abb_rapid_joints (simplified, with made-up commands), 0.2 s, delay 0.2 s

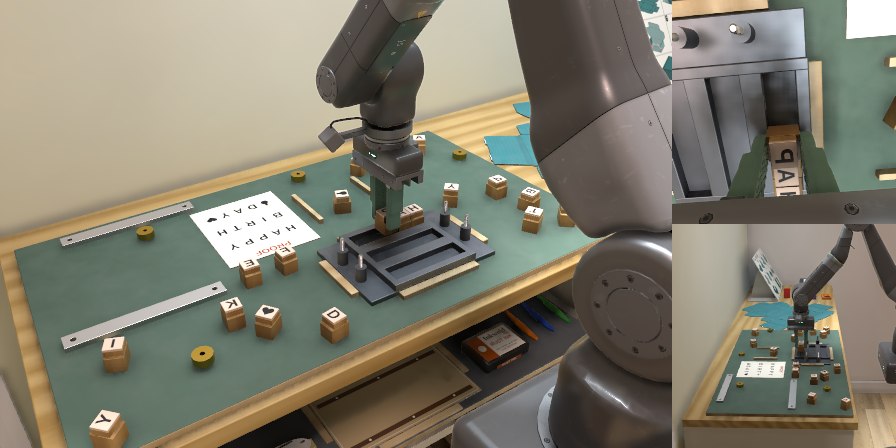R joints -5 40 98 0 42 -86, 506 -26 56, 0 0 -100, 100 1 0, 26. Torso joints 482. Base. Camera -143 423 528, 74 -42 -52, -51 -86 -3
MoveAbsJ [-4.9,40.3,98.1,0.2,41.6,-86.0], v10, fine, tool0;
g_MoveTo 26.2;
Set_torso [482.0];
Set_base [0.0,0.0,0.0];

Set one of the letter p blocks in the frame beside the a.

MoveAbsJ [-4.6,41.6,98.4,0.2,40.0,-86.3], v30, fine, tool0;
g_MoveTo 0.4;
